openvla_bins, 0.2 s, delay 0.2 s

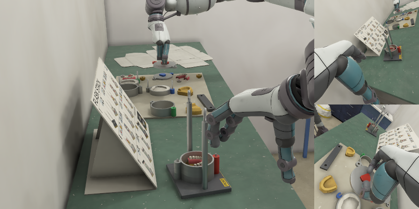R 26 -166 1721, 4 93 36, 4 36 -93, 14, tips 25 34 134, 26 80 136, 8 55 79. L 168 87 751, 0 83 56, 70 40 -60, 119, tips 22 14 152, 30 -130 154, 6 -130 154. Base. Camera 620, -4 -93 -36

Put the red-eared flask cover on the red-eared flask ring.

132 131 99 130 156 137 0 128 128 128 128 128 128 128 128 128 128 128 128 128 128 128 255 128 128 128 128 128 128 128 128 128 128 128 128
